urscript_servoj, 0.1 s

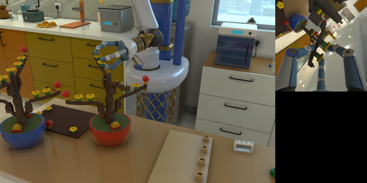R joints 16 24 47 122 -114 76 123, 604 21 297, 82 -54 -20, 28 7 96, 42, tips 0 -29 147, 24 14 147, -25 15 147. Torso joints 502. Base. Camera 1382 490 585, -84 -35 -42, -39 92 1
servoj([0.2758, 0.4227, 0.8243, 2.1369, -1.9917, 1.3207, 2.1485])
rq_move(180)
set_thumb([0.000, -0.029, 0.147])
set_index([0.024, 0.014, 0.147])
set_middle([-0.025, 0.015, 0.147])
set_torso([0.502])
set_base([0.000, 0.000, 0.0000])

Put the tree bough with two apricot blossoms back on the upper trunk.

servoj([0.2714, 0.4346, 0.8192, 2.1407, -2.0012, 1.3289, 2.1592])
rq_move(207)
set_thumb([0.000, -0.003, 0.135])
set_index([0.015, 0.000, 0.141])
set_middle([-0.008, -0.006, 0.135])
